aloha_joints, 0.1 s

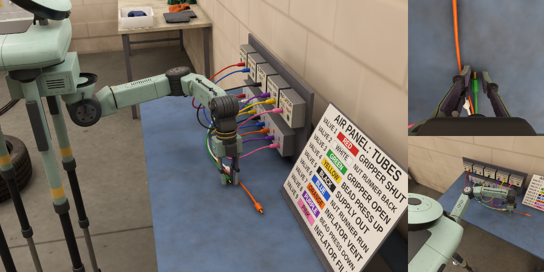R joints -15 96 84 94 -96 -90 2, 680 -317 20, 2 -11 -99, -99 -13 0, 22. Torso joints 616. Base. Camera 431 -1401 800, 14 86 -49, 98 -18 -4
[-0.255, 1.670, 1.460, 1.645, -1.681, -1.563, 0.034, 0.18, 0.616, 0.000, 0.000, 0.000]

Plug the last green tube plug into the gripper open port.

[-0.308, 1.661, 1.448, 1.694, -1.683, -1.574, 0.038, 0.18, 0.616, 0.000, 0.000, 0.000]
